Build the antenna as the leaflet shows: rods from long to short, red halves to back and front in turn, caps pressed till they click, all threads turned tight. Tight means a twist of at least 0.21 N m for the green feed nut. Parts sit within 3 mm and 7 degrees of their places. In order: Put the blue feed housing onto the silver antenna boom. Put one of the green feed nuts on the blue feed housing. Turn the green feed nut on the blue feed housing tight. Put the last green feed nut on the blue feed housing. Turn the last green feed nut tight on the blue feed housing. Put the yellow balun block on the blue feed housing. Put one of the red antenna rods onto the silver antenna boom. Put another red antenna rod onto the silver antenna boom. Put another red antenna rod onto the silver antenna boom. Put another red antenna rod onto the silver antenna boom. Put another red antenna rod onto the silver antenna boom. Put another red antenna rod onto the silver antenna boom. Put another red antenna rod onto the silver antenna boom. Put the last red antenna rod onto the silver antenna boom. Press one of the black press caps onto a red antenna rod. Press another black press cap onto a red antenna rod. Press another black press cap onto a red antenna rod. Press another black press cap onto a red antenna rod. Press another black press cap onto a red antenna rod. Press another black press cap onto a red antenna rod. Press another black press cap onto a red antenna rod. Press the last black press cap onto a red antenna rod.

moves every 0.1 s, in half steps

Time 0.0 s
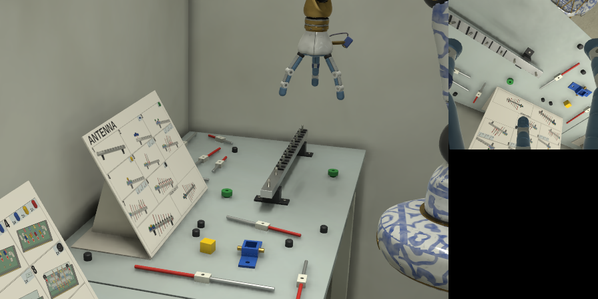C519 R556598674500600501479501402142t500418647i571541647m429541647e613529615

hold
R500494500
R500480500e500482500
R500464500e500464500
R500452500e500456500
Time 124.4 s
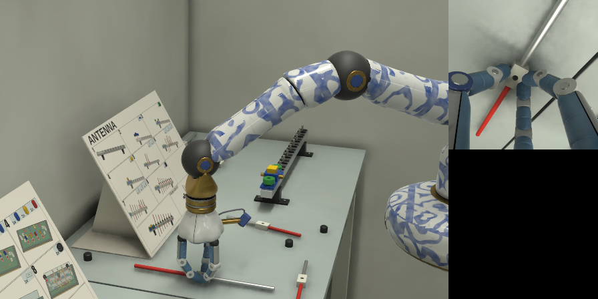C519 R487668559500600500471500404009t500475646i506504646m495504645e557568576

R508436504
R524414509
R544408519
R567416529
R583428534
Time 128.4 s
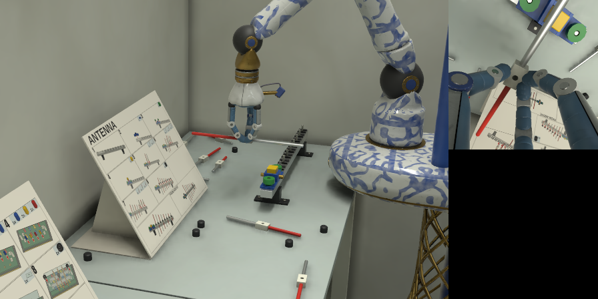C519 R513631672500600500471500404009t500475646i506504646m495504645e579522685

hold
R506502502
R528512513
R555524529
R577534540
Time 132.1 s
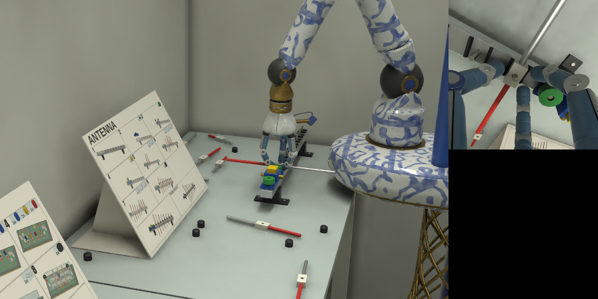C519 R537653683501600503471503404030t500467646i516509647m485509646e580521687

R498466502500502500500
R490440510500508502500
R469440539500522504500
R443456567500536504500
R428482586500542504500
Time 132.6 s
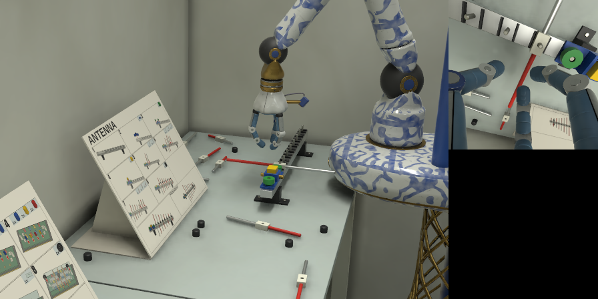C519 R528640694499600503453502412030t500467646i515509647m485509646e586518690

R424500594500546504500
R426510596500548506500
R426514596500550508500
R424514596500552508500
R424514596500552508500e440540523
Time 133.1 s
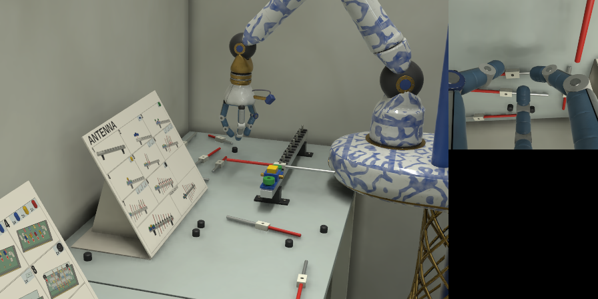C519 R510643717496600503421499438030t500466646i515509647m485509646e571526698

R424516596498554510500e443546525
R424516596498554510500
R424514596498552508500
R424514596498550508500
R424514596496550510500
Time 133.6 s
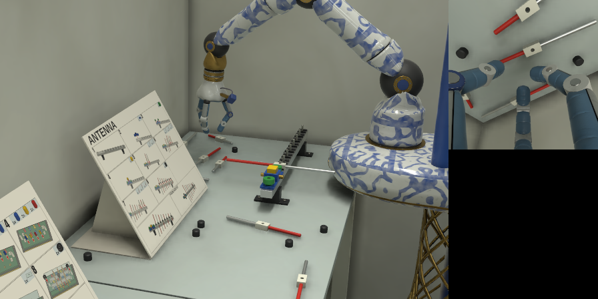C519 R488647746491600503401492488030t500466646i515509647m485509646e555541707

R424514594496548510500
R424516594498546508500
R428516588498540508500
R440512573498532508500
R455510555498524506500
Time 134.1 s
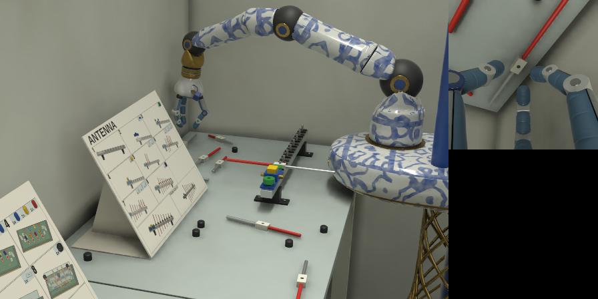C519 R470650769488599504404487525030t500466646i515509647m485509646e544565721

R473506531
R488504510500504504500
hold
hold
R500534510
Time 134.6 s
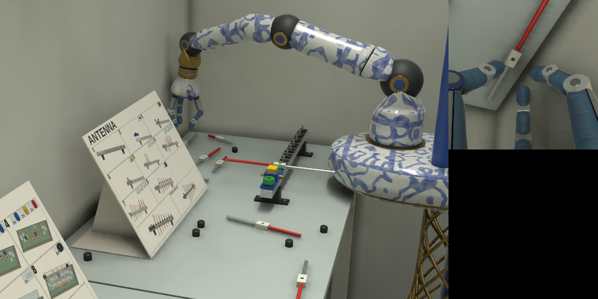C519 R468651771486599504405485528030t500466646i515509647m485509646e543571724

R500568518500502500500
R496574514
R494558506
R494538502
R496520502
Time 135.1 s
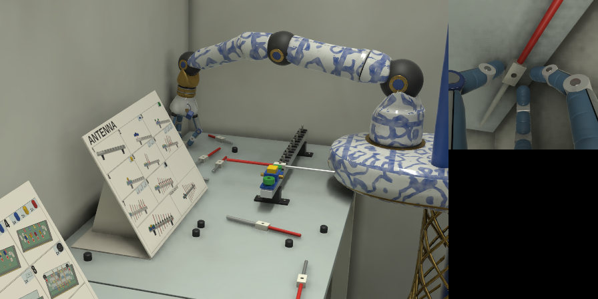C519 R467666774486599504405486529030t500466646i515509647m485509646e541583728

R500508500
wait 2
R500500500
Rt500502500i497498500m502499500
Rt500505500i495497500m504498500
hold
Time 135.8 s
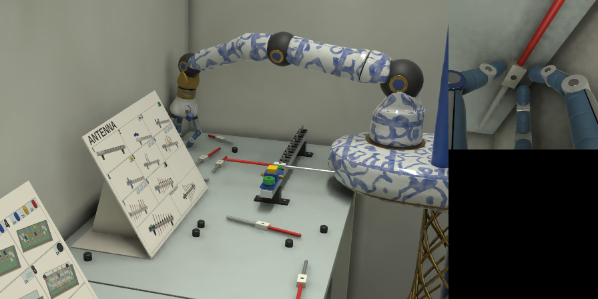C519 R467668774486599504406485529026t500469646i513508647m487508646e541584728

Rt500504500i495497499m504498500
Rt500504500i495497499m504498500
Rt500505500i496497500m504498500
Rt500502500i496498500m504497500
Rt500499500i501500500m504497500
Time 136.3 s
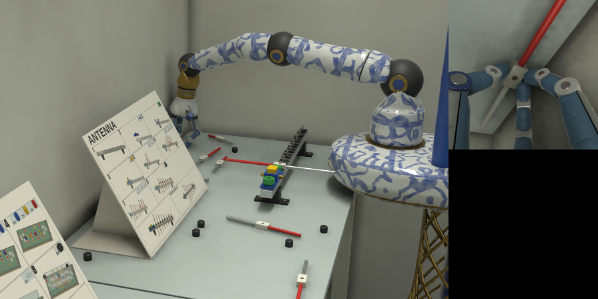C519 R467668774486599504406485529014t500473647i508505647m492505647e541584728

Rm505497500
Rt500506498i494496497m504497497
Rt500513496i486492492m511493491
R502494500500498500500t500518493i479488486m517489485
R508466496500490500500t500518493i480488486m519489486
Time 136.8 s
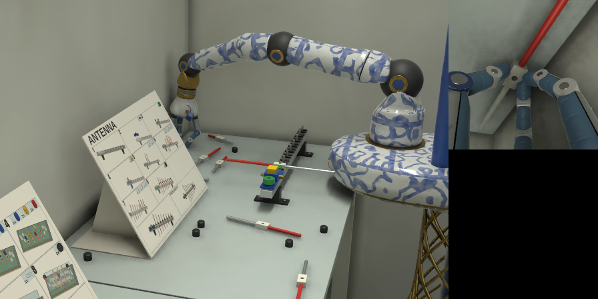C519 R467667774486599504405485529010t500475646i505504646m494504646e541583728

R516434490502480498500
R535416473502462496500m518490487
R555416453502442494500
R571432434502430494500e541378459
R580452422500426492500
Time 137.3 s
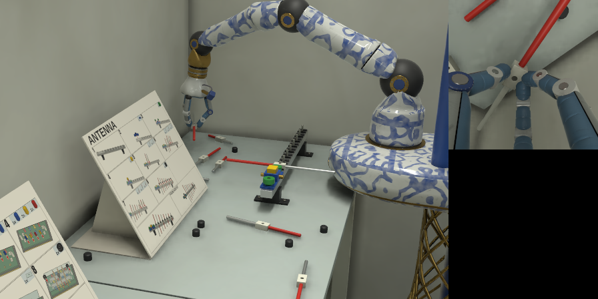C519 R478648764487599501402487488009t500475647i505504646m494503646e548556721

R586468416500422492500
R586478414500420494500
R588480412498420494500
R588482412496422494500
R584482414496428496500
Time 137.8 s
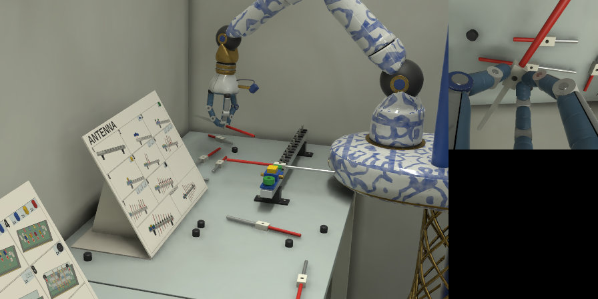C519 R501642741493600494435491425009t500475647i505504646m494503646e565533713

R578482420496436498500
R569486431496448498500
R553490449496462498500
R529494471498480498500
hold
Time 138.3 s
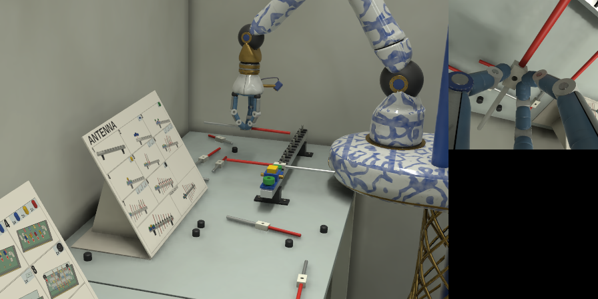C519 R516639725496599491470490405009t500475647i505504646m494503646e578524709

hold
hold
hold
hold
B496500500
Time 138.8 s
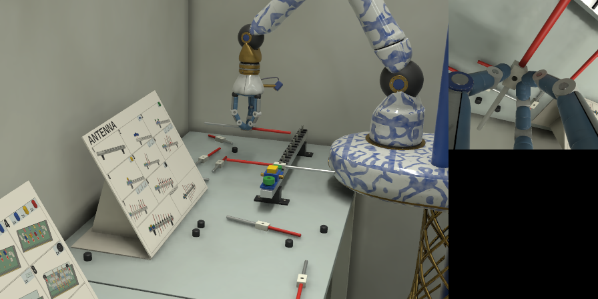C519 R517639724497599490471490405009t500475647i505504646m494503646e578524709

B485501501
B474502502
R506496498500498500500 B471503502
B479502501
hold
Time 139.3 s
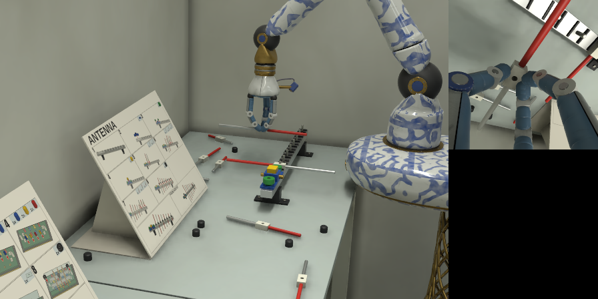C519 R528638719497599490472490405009t500475647i505504646m494503646e588524705

hold
hold
R502498498
hold
hold
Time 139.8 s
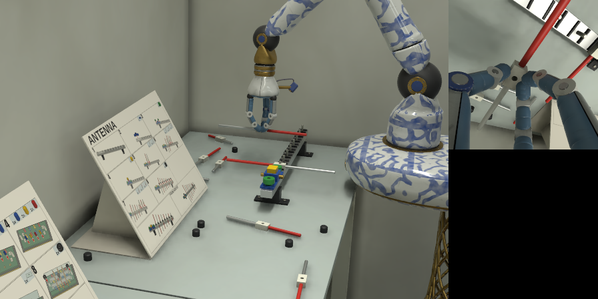C519 R527639720497599490472490405009t500475647i505504646m494503646e588524705

R517502472
R535506443
R546508423
R550510417
R546508425
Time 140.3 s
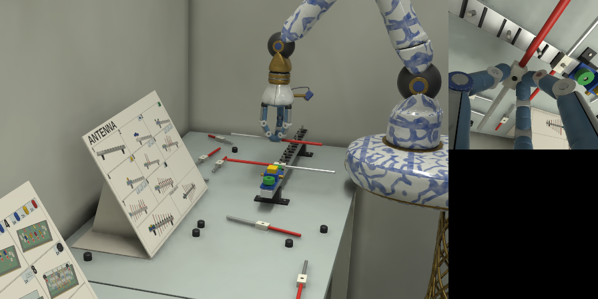C519 R537641702497599490472490405009t500475647i505504646m494503646e594520698

R535506441
R519504468
hold
R500498500
hold
R500500500
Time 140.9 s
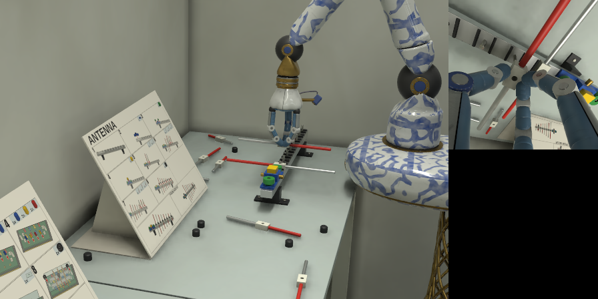C519 R541641696497599490472490405009t500475647i505504646m494503646e597518695

R500512498502498498500
R500522496506496496500
R498522498
R500522500
R502526502
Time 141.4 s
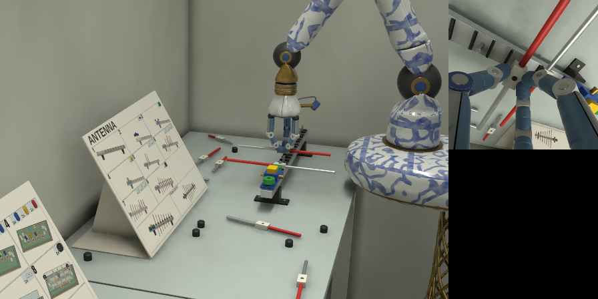C519 R541646696499600492474493404009t500475647i505504646m494503646e592520695

R500530500
R500526500
R500520500
hold
R500502500
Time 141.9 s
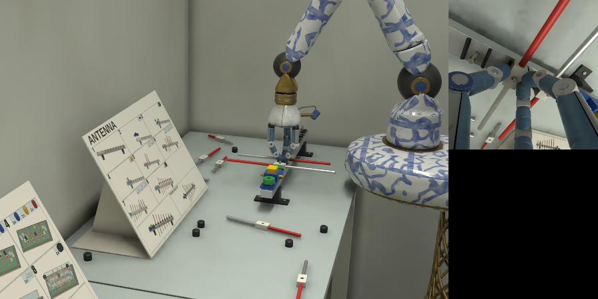C519 R541652696499600492474492404009t500475647i505504646m494503646e588523696

hold
hold
Rt500492499i505502500m496502500
Rt500494498
Rt500494498m496502500
Rt500492500i505502500m495503500
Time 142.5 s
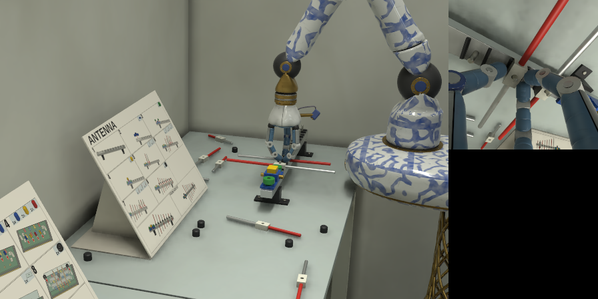C519 R541652696499600492474492404017t500470645i508505646m492505645e588523696

Rt500495501i506503501m494503501
R500500500t500498502m495503501
Rt500501501
Rt500502501
hold
hold
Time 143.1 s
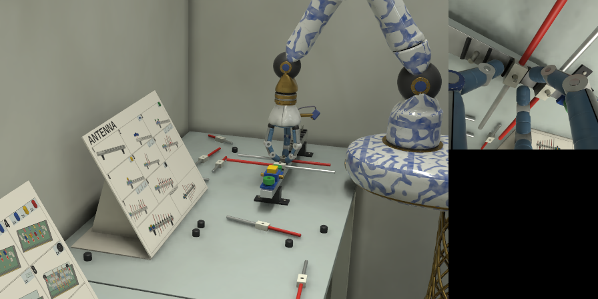C519 R541652696499600492474492404029t500466647i514508646m485508646e588523696

hold
R498464504500506498500
R492430510502518498500
R467424531502540498500
R435440551502562496500
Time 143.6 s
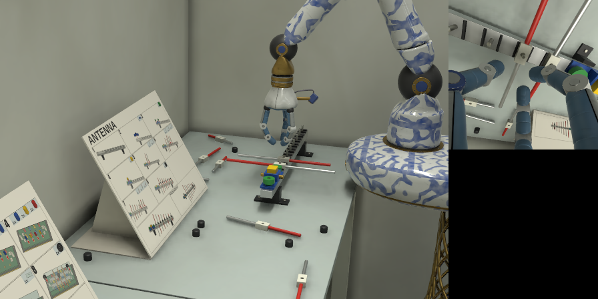C519 R536639700499600494454494412029t500466647i515508647m485509646e594520695

R409472568502578494500
R400506574504584494500
R396524574506588496500
R396532574506590498500
R396534574506592498500
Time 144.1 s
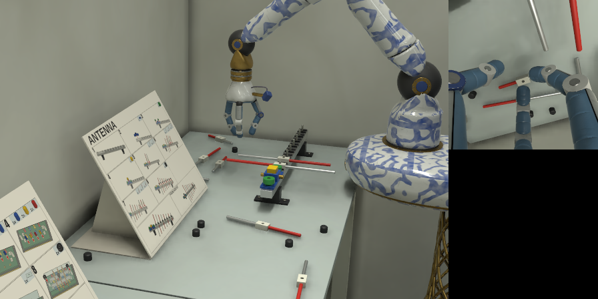C519 R510642720501600497404500472029t500466647i515508647m485509646e575532698

R398534574506588500500e414586506
R397532572506582500500
R403530568504576502500
R417528558504560504500
R435522545504544504500
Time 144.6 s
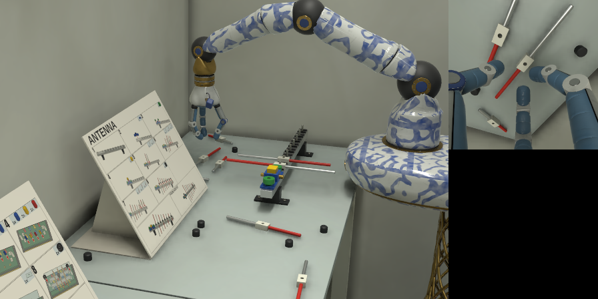C519 R485650738501600499407501538029t500466647i515508647m485509646e555557703

R465512525502524502500
R488506508
R498500502
hold
R500506500
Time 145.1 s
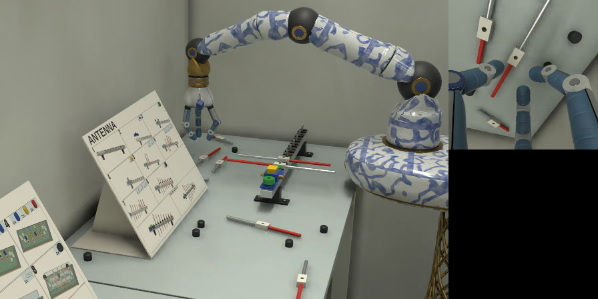C519 R483651740501600499410501544029t500466647i515508647m485509646e552564706

R502536504502500502500
R504566508
R504572508500502500500
R502558504
R500536500
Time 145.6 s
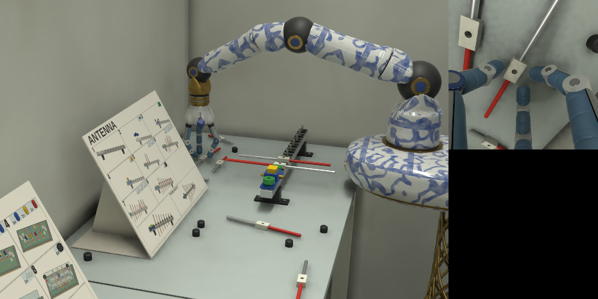C519 R483666742500600500411500545029t500466647i515508647m485509646e550570707

R500520498
R500508500
hold
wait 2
Rt500506500i496498500m504498500
hold
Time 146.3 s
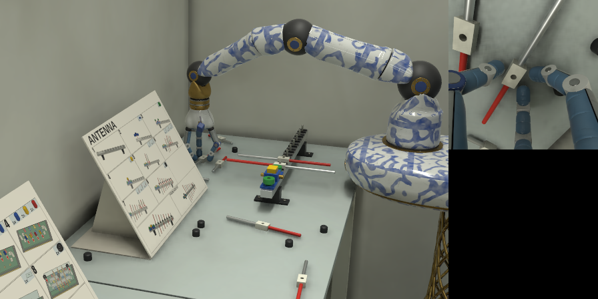C519 R483668742500600500411500545029t500466647i515508647m485509646e549572707

Rt500506500i496498500m504498500
Rt500506500i495497500m504497500
Rt500506500m504497500
Rt500501500i495497500m504497500
Ri500500499m505497499
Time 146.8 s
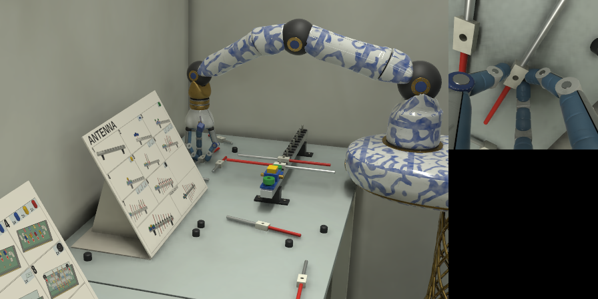C519 R483668742500600500411500545015t500474648i509506648m491506647e549572707

Rm506496499
Rt500508498i494496497m504497497
Rt500514495i486491492m511493492
R502494500500498500500t500519492i480488487m518489486
R504466498500488500500t500519492i481488486m519488485
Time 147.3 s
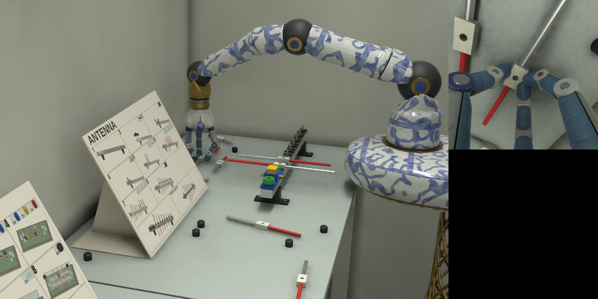C519 R483668742500600500410500544010t500476647i506504646m494504646e549571707

R510434494500476500500
R534416481500456500500
R559416469500438500500
R583434456500426500500
R601456446498418498500
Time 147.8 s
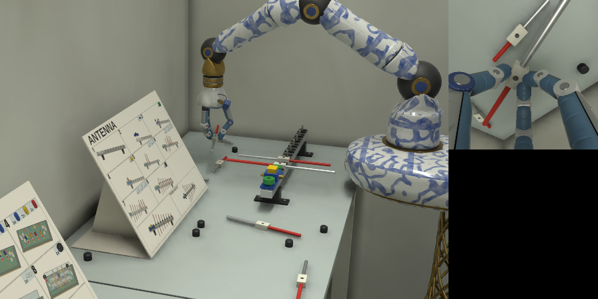C519 R495649735498600501400498500009t500476647i505504646m494504646e561548703

R609476442498414496500
R611484442500412496500m518489486e574424482
R611488440500412498500e576432482
R611488440498416496500
R609488444498422496500
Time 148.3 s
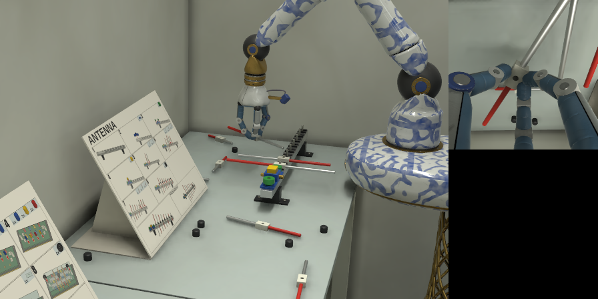C519 R524644719499600500431499428009t500476647i505504646m494504646e582527699

R603490446500428496500
R587490452500442498500
R565492465498458498500
R538496481498478496500
hold
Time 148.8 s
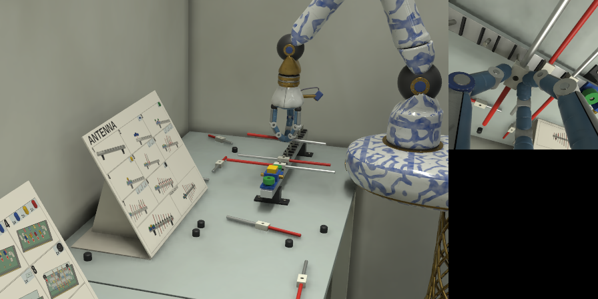C519 R544642708499600500471500404009t500476647i505504646m494504646e597518696

hold
hold
R502512500502500500500
R502524500504498500500
R500526500504498500500
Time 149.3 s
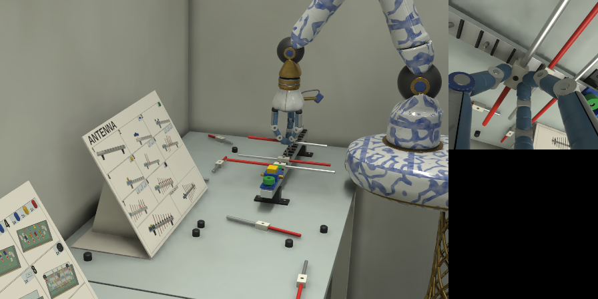C519 R544644708500600501472501404009t500476647i505504646m494504646e595519696

R500524500
R500526500
R502528500
R502528500i482488487
R500524500
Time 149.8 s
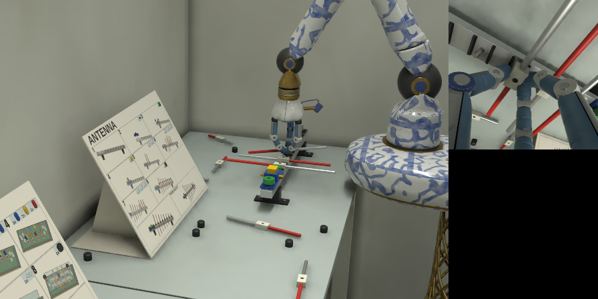C519 R544652708500600502472502404009t500476647i505504645m495504645e590522697

R498510500
hold
hold
Rt500499498i499498497m500498498
Rt500494498i505501500m495501500
Rm495502500
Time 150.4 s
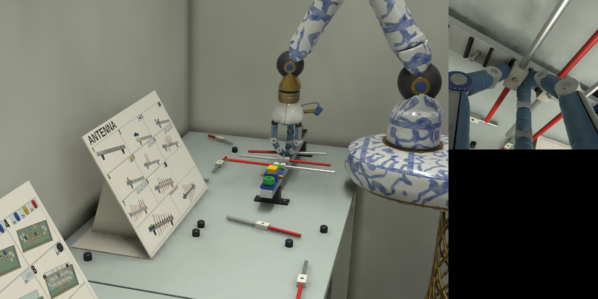C519 R544653708500600502472502404013t500473646i507505645m493505645e589522697

Rt500494498i506503501m494503501
Rt500492501i506503501m493503502
Rt500495502i506503501
Ri506503501m496502501
Ri507504502m499501500
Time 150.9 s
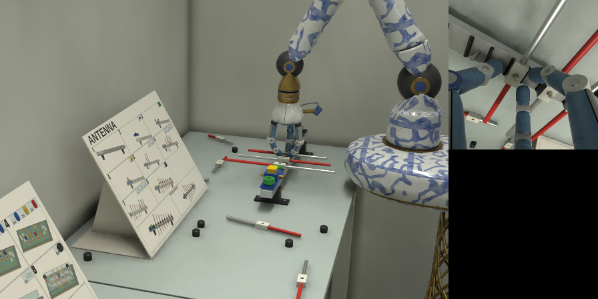C519 R544653708500600502472502404030t500465646i514508646m485508647e589522697

Ri505503502
Rt500501500i500500501
Ri497498499
Rt500501500
R500494500
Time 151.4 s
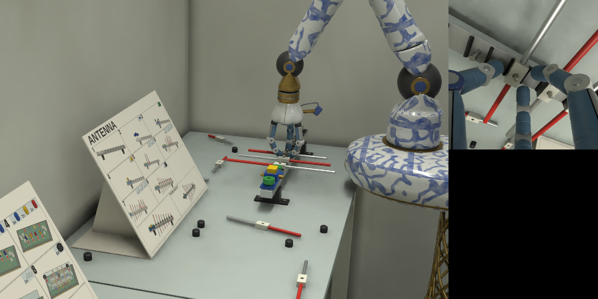C519 R544653708500600502472502404031t500465647i516509647m485509646e589522697

R500468496
R500440486500502500500
R501434452500504500500
R500444416500506500500
R500466394500508498500
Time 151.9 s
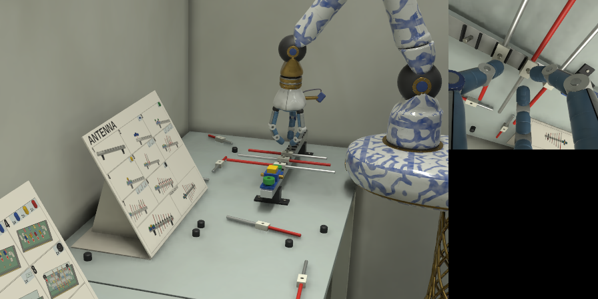C519 R544640698499600503469502405030t500466647i515509646m485509646e600517692

R500484382498508498500
R495496380498508500500
R491500380498508500500
R483500378498508500500
R474502383498508500500
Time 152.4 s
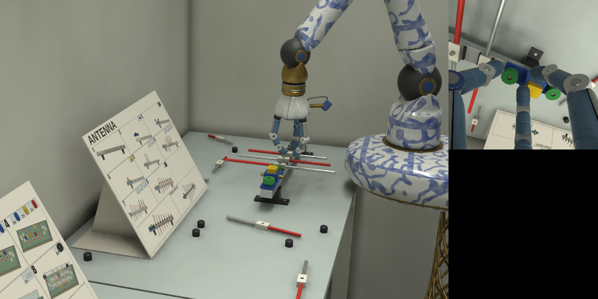C519 R542637665500600502462502408030t500466647i515509646m485509646e597518683

R464502385498508500500
R456502387498508500500
R450506389498508500500e451534445
R446512391496508502500
R448528401496508502500
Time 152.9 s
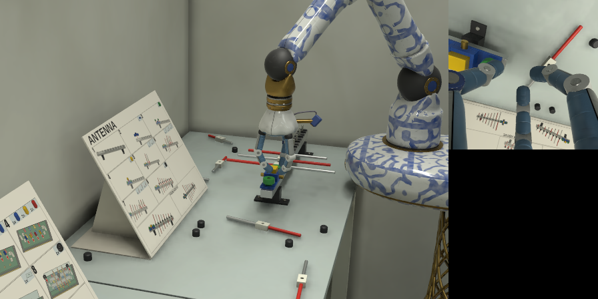C519 R529639635501600501455501411030t500466647i515509646m485509646e584527669

R452546415498508502500
R465556439
R479556464498504502500
R492536486
hold
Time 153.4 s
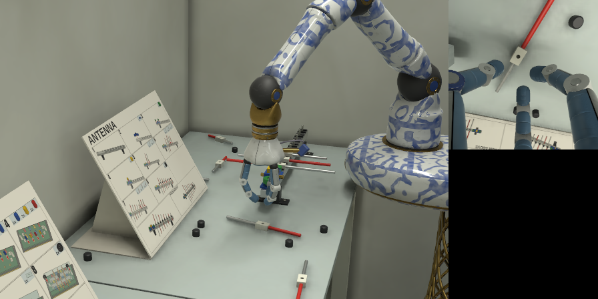C519 R522651621501600501450501413030t500466647i515509646m485509646e574539659

R500502500
hold
R498504502
R496524502
R496548500
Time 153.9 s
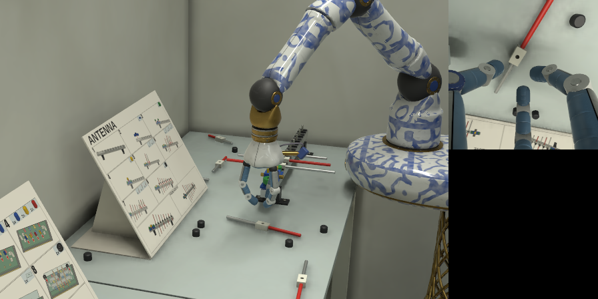C519 R521653621500600500450500413030t500466647i515509646m485509646e573540658

R496560498
R498560500
R500548502
R500534502
R500518500
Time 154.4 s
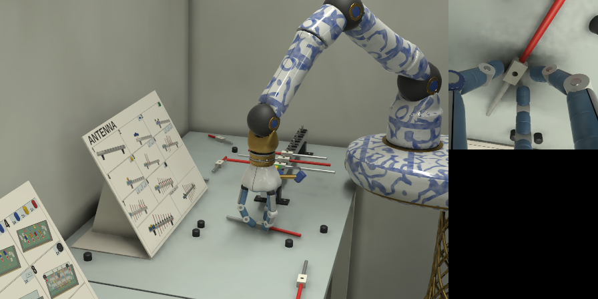C519 R521667621500600500450500413030t500466647i515509646m485509646e568548655

R500506500
hold
hold
R502498500t500503500i498499500m502499500
R504498502t500505500i496498500m504498500
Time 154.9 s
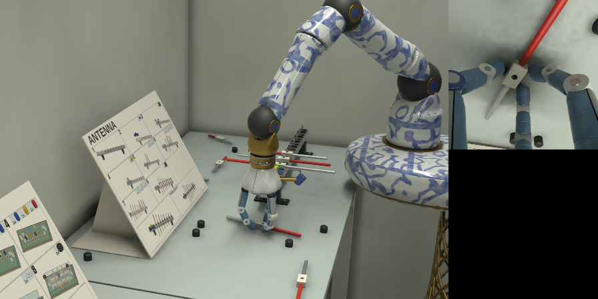C519 R521668621500600500450500413028t500467647i515508646m486508647e567548655

R504500502t500505500
Rt500505500i496498500m504498500
Rt500505500i496498500m504497500
Rt500505500i496498500m504497500
Rt500505500i496497500m505497500
